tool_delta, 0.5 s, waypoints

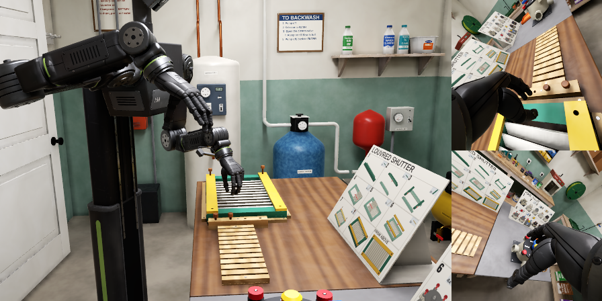R -84 126 817, 0 100 0, 94 0 -33, 81, tips 13 -10 103, 18 89 104, 3 90 105, -11 90 102, -24 88 86. L 9 427 1296, 1 100 1, -59 0 81, 27, tips 12 -19 104, 20 -59 105, 5 -59 106, -8 -33 56, -18 -33 50. Base. Camera 539, 0 21 98, 100 2 0

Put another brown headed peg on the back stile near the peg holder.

R500501500 L536453558500501506501i500500500m500500500r500500500l500500500 B500500500
